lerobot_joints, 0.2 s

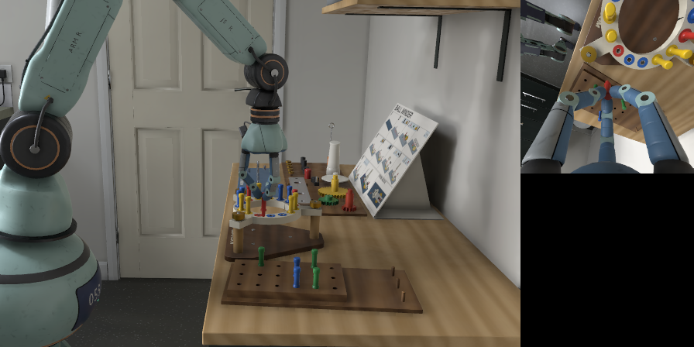R joints -16 11 115 -4 45 20, 386 111 158, 0 -1 -100, 100 -2 0, 7, tips 0 -10 146, 11 6 146, -10 6 146. Torso joints 243. Base. Camera 350 -990 485, 2 97 -25, 100 -2 2
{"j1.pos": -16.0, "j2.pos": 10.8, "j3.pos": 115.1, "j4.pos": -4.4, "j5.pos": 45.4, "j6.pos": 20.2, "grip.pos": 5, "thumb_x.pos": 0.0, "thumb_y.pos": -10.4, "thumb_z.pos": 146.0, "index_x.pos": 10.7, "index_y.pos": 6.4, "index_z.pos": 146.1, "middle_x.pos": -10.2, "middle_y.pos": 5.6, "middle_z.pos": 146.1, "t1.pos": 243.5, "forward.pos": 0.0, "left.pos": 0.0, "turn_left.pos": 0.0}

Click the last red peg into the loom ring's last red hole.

{"j1.pos": -22.1, "j2.pos": 11.0, "j3.pos": 113.2, "j4.pos": -4.5, "j5.pos": 47.3, "j6.pos": 17.2, "grip.pos": 0, "thumb_x.pos": 0.0, "thumb_y.pos": 1.6, "thumb_z.pos": 139.8, "index_x.pos": -4.5, "index_y.pos": -2.3, "index_z.pos": 136.9, "middle_x.pos": 5.2, "middle_y.pos": -2.9, "middle_z.pos": 136.7, "t1.pos": 243.5, "forward.pos": 0.1, "left.pos": 0.0, "turn_left.pos": 0.0}
